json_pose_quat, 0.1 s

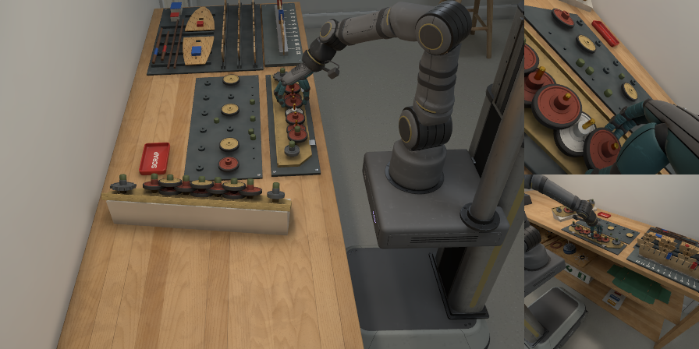R 367 -187 856, 0 0 -100, 100 2 0, 46, tips 13 9 104, 20 67 105, 5 68 105. Base. Camera 427 983 1673, 2 -73 -68, -100 0 -4
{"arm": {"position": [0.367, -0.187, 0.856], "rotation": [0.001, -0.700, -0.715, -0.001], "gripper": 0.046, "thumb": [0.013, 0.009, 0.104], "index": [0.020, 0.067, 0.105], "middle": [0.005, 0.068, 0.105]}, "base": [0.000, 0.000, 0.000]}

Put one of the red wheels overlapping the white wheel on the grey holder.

{"arm": {"position": [0.368, -0.186, 0.878], "rotation": [0.001, -0.700, -0.714, -0.002], "gripper": 0.031, "thumb": [0.014, 0.023, 0.103], "index": [0.019, 0.060, 0.105], "middle": [0.005, 0.061, 0.104]}}
